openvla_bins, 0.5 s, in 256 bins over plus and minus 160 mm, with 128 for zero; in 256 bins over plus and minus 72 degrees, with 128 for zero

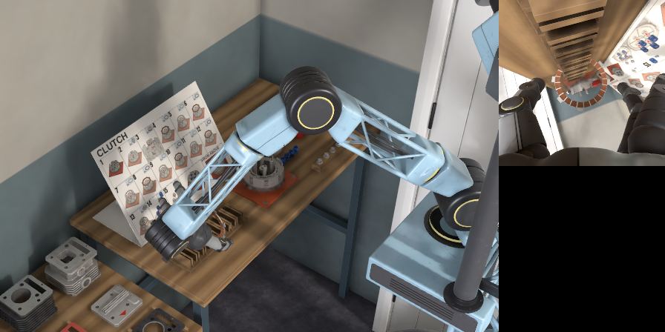R -119 154 1983, 25 -4 97, -74 -65 16, 136, tips 0 -81 176, 30 125 157, 0 79 179, -30 122 159. Base. Camera 1486, 1 -76 -65

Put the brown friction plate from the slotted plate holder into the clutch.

132 127 144 128 128 128 228 128 128 128 128 128 128 128 128 128 128 128 128 128 128 128
